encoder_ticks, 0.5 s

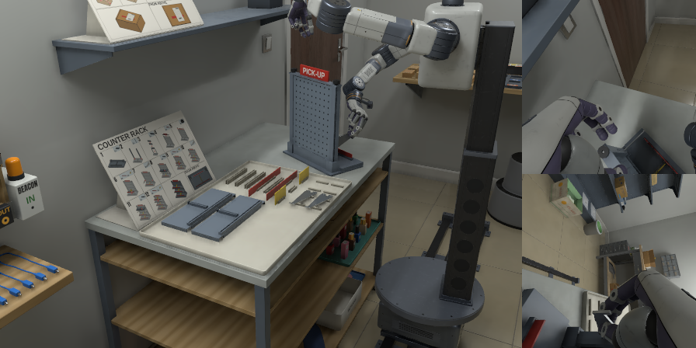R joints 58 31 -96 105 102 -31 -100, 361 84 137, 28 54 -80, -76 63 16, 0, tips 14 41 124, 25 50 125, 8 55 125, -10 43 56, -20 38 54. L joints 104 18 -79 69 107 -87 11, 568 4 508, -36 6 -93, -62 74 28, 40, tips 15 -19 124, 24 -74 125, 6 -74 125, -10 -41 66, -21 -39 60. Torso joints 828. Base. Camera -45 1941 791, 36 -84 -40, -92 -39 -2
2705,2396,961,3248,3210,1694,911,0,14,41,124,25,50,125,8,55,125,-10,43,56,-20,38,54,3229,2251,1152,2835,3261,1059,2176,40,15,-19,124,24,-74,125,6,-74,125,-10,-41,66,-21,-39,60,828,0,0,2048

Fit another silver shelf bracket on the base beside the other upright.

2729,2388,911,3274,3110,1773,1052,0,21,75,106,19,34,116,5,40,117,-10,44,55,-20,38,54,3228,2252,1152,2836,3261,1059,2176,40,15,-19,124,24,-75,126,6,-74,125,-10,-41,65,-21,-39,59,829,0,0,2048
